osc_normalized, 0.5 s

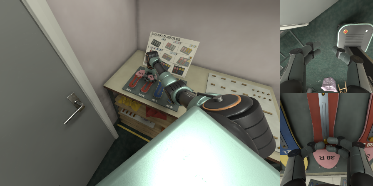R 573 -481 868, 0 0 -100, 89 45 0, 4, tips 0 -12 130, 12 10 131, -12 7 130. L 207 290 774, -3 13 -99, -11 -99 -12, 30, tips 0 24 145, 12 -23 147, -12 -23 147. Base. Head -36 52. Camera 113 -45 1512, 50 -36 -79, -59 -81 0

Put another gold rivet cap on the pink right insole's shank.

[0.000, 0.000, 0.000, 0.000, 0.000, 0.000, 0.81, 0.000, -0.037, 0.006, 0.000, 0.039, 0.008, 0.000, 0.032, 0.001, 0.000, 0.000, 0.000, 0.000, 0.000, 0.000, 0.52, 0.000, 0.000, 0.000, 0.000, 0.000, 0.000, 0.000, 0.000, 0.000, 0.000, 0.000, 0.000, 0.000, 0.000]
